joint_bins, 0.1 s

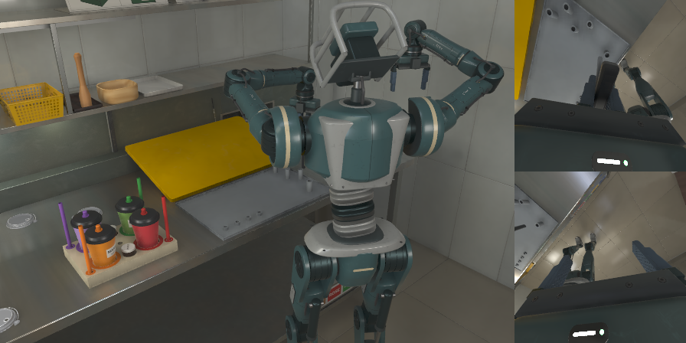R joints 131 62 -99 97 -67 114 -142, 401 -338 434, 0 0 -100, 0 -100 0, 110. L joints 108 19 -101 89 107 -85 27, 467 39 275, 0 -1 -100, -65 -76 0, 17. Torso joints 486. Base. Camera -1189 469 902, 89 -13 -43, -15 -99 -2

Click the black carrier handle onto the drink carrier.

128 128 128 128 128 128 128 255 131 131 128 125 130 125 144 21 128 128 128 128
